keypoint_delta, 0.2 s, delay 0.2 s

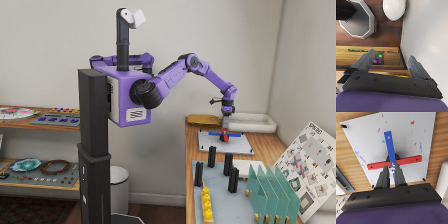R 361 547 1609, 0 100 0, 6 0 100, 18. L -127 434 1941, 0 100 0, 21 0 98, 94. Base. Camera 666, 1 29 96, 100 -5 0

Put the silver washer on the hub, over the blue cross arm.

R500508503501501519499501484 L500500499
